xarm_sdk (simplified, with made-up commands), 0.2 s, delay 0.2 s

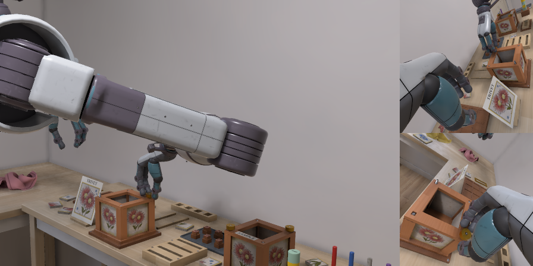R 549 128 152, 1 4 -100, 0 100 4, 29, tips 20 33 153, 34 83 154, 9 83 155. L 434 474 270, 13 -12 -99, -71 68 -17, 36, tips 22 -30 153, 34 -86 155, 9 -86 154. Base. Camera -369 -1225 652, 63 76 -18, 77 -64 2
right.set_servo_cartesian([549.0, 128.4, 151.5, 177.5, 0.7, 179.7])
right.set_gripper_position(207)
right.move_thumb(20.2, 33.4, 152.9)
right.move_index(33.6, 82.8, 154.2)
right.move_middle(9.4, 82.7, 154.9)
left.set_servo_cartesian([434.3, 473.8, 270.0, -170.1, 0.2, -133.9])
left.set_gripper_position(258)
left.move_thumb(21.5, -29.8, 152.8)
left.move_index(33.6, -86.5, 154.5)
left.move_middle(8.7, -86.2, 154.2)
base.move(0.0, 0.0, 0.0)

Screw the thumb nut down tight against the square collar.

right.set_servo_cartesian([550.1, 130.0, 152.6, 177.2, 0.1, 215.2])
right.set_gripper_position(195)
right.move_thumb(20.5, 33.6, 152.9)
right.move_index(33.6, 82.1, 154.2)
right.move_middle(9.4, 82.0, 154.0)
left.set_servo_cartesian([434.6, 473.5, 271.1, -170.0, 0.2, -133.9])
left.set_gripper_position(260)
left.move_thumb(21.7, -29.9, 153.0)
left.move_index(33.6, -85.9, 154.6)
left.move_middle(8.7, -86.5, 154.3)
